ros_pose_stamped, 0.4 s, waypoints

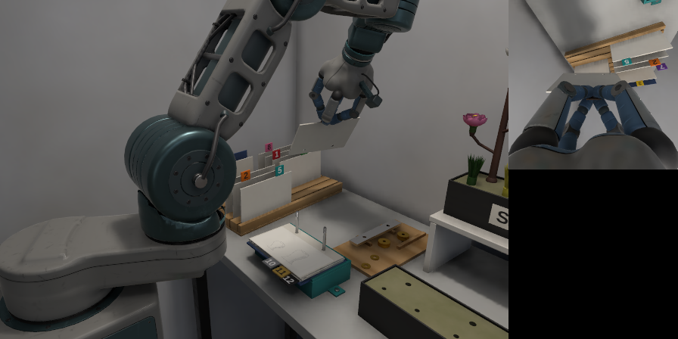R 659 86 257, 15 53 -84, -51 76 39, 3, tips 0 -10 157, 11 0 156, 0 11 157, -11 0 157. Base. Camera 9 -505 471, 55 75 -37, 80 -60 -2
pose: {position: {x: 0.6592, y: 0.0863, z: 0.2571}, orientation: {x: -0.239, y: 0.928, z: 0.246, w: 0.144}}
gripper: {position: 0.0026}
thumb: {thumb_x: 0.0000, thumb_y: -0.0104, thumb_z: 0.1568}
index: {index_x: 0.0109, index_y: 0.0000, index_z: 0.1562}
middle: {middle_x: 0.0000, middle_y: 0.0112, middle_z: 0.1566}
ring: {ring_x: -0.0113, ring_y: 0.0000, ring_z: 0.1570}
base: {forward: 0.0000, left: 0.0000, turn_left: 0.000}

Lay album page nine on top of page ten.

pose: {position: {x: 0.6578, y: 0.0864, z: 0.2581}, orientation: {x: -0.244, y: 0.928, z: 0.243, w: 0.144}}
gripper: {position: 0.0000}
thumb: {thumb_x: 0.0000, thumb_y: 0.0120, thumb_z: 0.1420}
index: {index_x: -0.0191, index_y: -0.0020, index_z: 0.1342}
middle: {middle_x: -0.0010, middle_y: -0.0198, middle_z: 0.1336}
ring: {ring_x: 0.0217, ring_y: -0.0020, ring_z: 0.1330}
base: {forward: -0.0857, left: -0.0001, turn_left: 0.002}
